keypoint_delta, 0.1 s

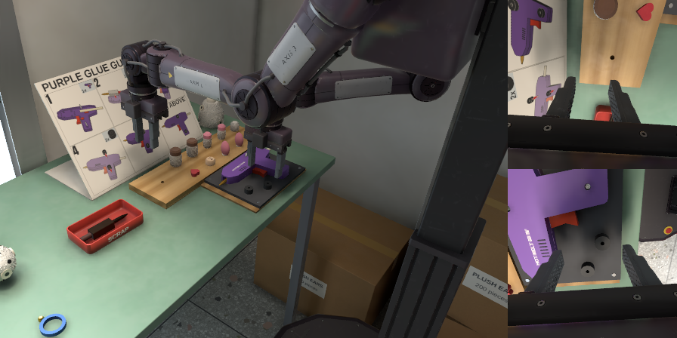R 68 633 978, 0 100 0, 82 0 -57, 72. L -227 573 978, 0 100 0, 82 0 -57, 40. Base. Camera 705, 3 55 84, 100 -6 0

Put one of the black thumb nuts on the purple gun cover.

R510500491502501500502500500 L499500501501501499501501499 B500500500
